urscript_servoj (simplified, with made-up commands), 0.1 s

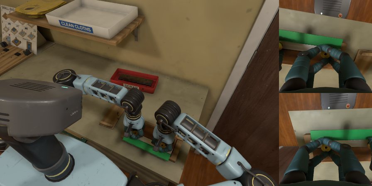R joints 71 60 -66 136 -91 102 168, 336 -182 861, -1 0 -100, 7 100 0, 0, tips 19 -9 132, 19 0 129, -19 10 133, -19 2 127. L joints 89 10 -85 106 -90 95 -169, 345 -51 862, 0 0 -100, -8 100 0, 0, tips 20 -2 127, 19 -10 133, -19 3 127, -19 11 133. Torso joints 571. Base. Camera -8 -245 1538, 63 29 -72, 40 -91 -2
right: servoj([1.2413, 1.0392, -1.1460, 2.3709, -1.5848, 1.7858, 2.9390])
right: rq_move(255)
right: set_thumb([0.019, -0.009, 0.132])
right: set_index([0.019, 0.000, 0.129])
right: set_middle([-0.019, 0.010, 0.133])
right: set_ring([-0.019, 0.002, 0.127])
left: servoj([1.5495, 0.1721, -1.4805, 1.8454, -1.5705, 1.6565, -2.9565])
left: rq_move(255)
left: set_thumb([0.020, -0.002, 0.127])
left: set_index([0.019, -0.010, 0.133])
left: set_middle([-0.019, 0.003, 0.127])
left: set_ring([-0.019, 0.011, 0.133])
set_torso([0.571])
set_base([0.000, 0.000, 0.0000])

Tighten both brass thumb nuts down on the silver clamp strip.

right: servoj([1.2423, 1.0379, -1.1449, 2.3660, -1.5848, 1.7855, 2.9449])
right: rq_move(182)
right: set_thumb([0.018, -0.031, 0.132])
right: set_index([0.019, 0.030, 0.131])
right: set_middle([-0.019, 0.029, 0.131])
right: set_ring([-0.019, -0.030, 0.131])
left: servoj([1.5488, 0.1720, -1.4816, 1.8467, -1.5704, 1.6564, -2.9567])
left: rq_move(185)
left: set_thumb([0.019, 0.030, 0.132])
left: set_index([0.019, -0.029, 0.131])
left: set_middle([-0.019, -0.029, 0.131])
left: set_ring([-0.019, 0.029, 0.131])
